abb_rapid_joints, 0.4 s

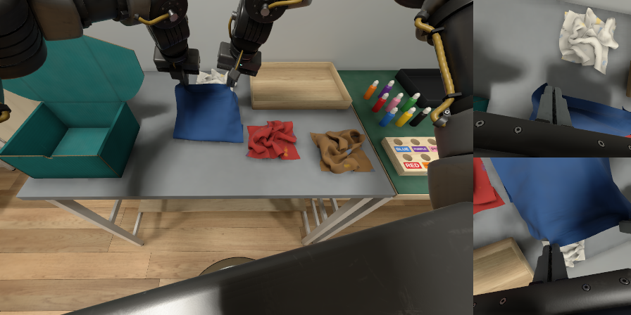R joints 117 19 -121 90 -51 8 -1, 654 -131 144, 36 18 -92, 20 95 26, 2. L joints 110 -5 -113 61 -66 6 -36, 696 9 146, 43 -2 -90, -24 -97 -9, 2. Torso joints 630. Base. Head -14 55. Camera 120 -17 515, 56 -14 -82, -24 -97 0
T_ROB_R: MoveAbsJ [116.9,18.8,-120.9,90.2,-51.2,8.0,-1.3], vmax, fine, tool0;
T_ROB_R: g_MoveTo 2.3;
T_ROB_L: MoveAbsJ [109.6,-5.2,-113.0,61.4,-66.3,5.7,-35.9], vmax, fine, tool0;
T_ROB_L: g_MoveTo 2.3;
Set_torso [629.7];
Set_base [0.0,0.0,0.0];
Set_head [-13.9,55.1];

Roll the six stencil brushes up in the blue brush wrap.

T_ROB_R: MoveAbsJ [117.4,18.4,-121.1,87.2,-51.2,9.5,-3.9], vmax, fine, tool0;
T_ROB_R: g_MoveTo 3.5;
T_ROB_L: MoveAbsJ [110.0,-6.6,-113.7,57.2,-65.9,6.9,-37.5], vmax, fine, tool0;
T_ROB_L: g_MoveTo 4.0;
